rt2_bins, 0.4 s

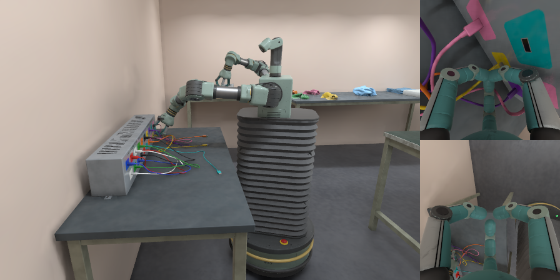R 423 -412 267, 36 -13 -93, -87 31 -38, 13, tips 0 -14 132, 12 7 132, -13 8 133. L 696 148 48, 53 17 -83, 79 26 56, 0, tips 0 4 133, 6 -5 134, -5 -5 134. Base. Camera 11 1543 487, 24 -92 -30, -97 -24 -2

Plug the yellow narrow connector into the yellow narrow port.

0 128 128 128 128 128 128 232 128 128 128 128 128 128 128 128 128 121 126 131 128 128 128 213 128 127 127 128 128 126 129 128 127 128 128 128
